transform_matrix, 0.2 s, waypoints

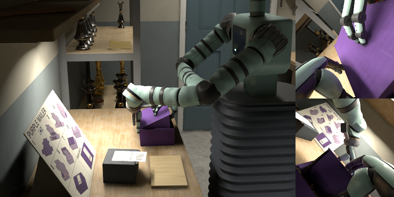R 418 84 902, 43 8 -90, 88 17 44, 56, tips 13 5 104, 18 74 105, 4 73 105. L 528 93 860, -4 0 -100, -6 100 0, 80, tips 13 7 104, 18 -85 105, 4 -86 105. Base. Camera 578 1565 1452, -6 -95 -30, -100 7 0
right matrix: -0.183 0.883 0.433 0.418 0.983 0.166 0.076 0.084 -0.005 0.440 -0.898 0.902; gripper: 0.056; thumb: 0.013 0.005 0.104; index: 0.018 0.074 0.105; middle: 0.004 0.073 0.105
left matrix: -0.998 -0.060 -0.036 0.528 -0.060 0.998 -0.002 0.093 0.036 0.000 -0.999 0.860; gripper: 0.080; thumb: 0.013 0.007 0.104; index: 0.018 -0.085 0.105; middle: 0.004 -0.086 0.105
base: 0.000 0.000 0.000

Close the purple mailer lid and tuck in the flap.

right matrix: -0.170 0.895 0.413 0.416 0.985 0.157 0.066 0.084 -0.006 0.418 -0.908 0.902; gripper: 0.042; thumb: 0.013 0.007 0.104; index: 0.018 0.072 0.105; middle: 0.004 0.072 0.105
left gripper: 0.076; thumb: 0.013 0.002 0.104; index: 0.018 -0.083 0.106; middle: 0.004 -0.082 0.105
